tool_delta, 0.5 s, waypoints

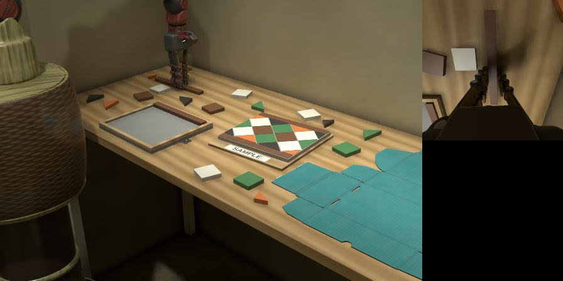R -138 682 1917, 0 100 0, 70 0 71, 22. Base. Camera 709, -2 43 90, 100 5 0

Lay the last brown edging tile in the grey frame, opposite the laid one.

R495489467500500502492 B500500500
